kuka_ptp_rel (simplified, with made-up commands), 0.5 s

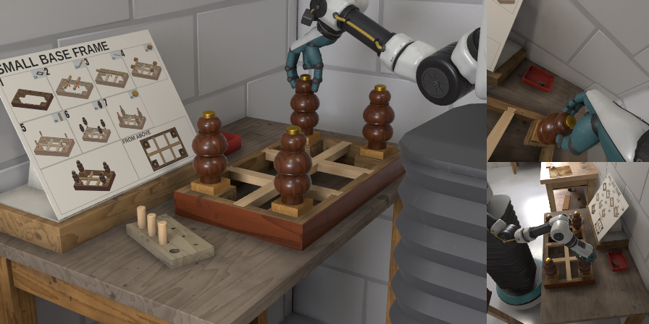R joints 42 18 72 12 -77 3, 629 -387 184, 0 0 -100, 99 -17 0, 40, tips 15 17 124, 24 72 125, 6 72 125, -10 40 63, -21 39 57. Torso joints 404. Base. Camera -251 940 566, 59 -73 -34, -78 -62 -1

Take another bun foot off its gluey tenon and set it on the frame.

PTP_REL {A1 1.79, A2 0.30, A3 1.64, A4 0.10, A5 -3.38, A6 0.09}
GRIP(25.3)
SET_index({index_x -0.2, index_y -1.6, index_z 0.7})
SET_middle({middle_x 0.0, middle_y -1.9, middle_z 0.0})
SET_ring({ring_x 0.2, ring_y 0.2, ring_z -4.6})
SET_little({little_x 0.1, little_y 0.2, little_z -3.2})
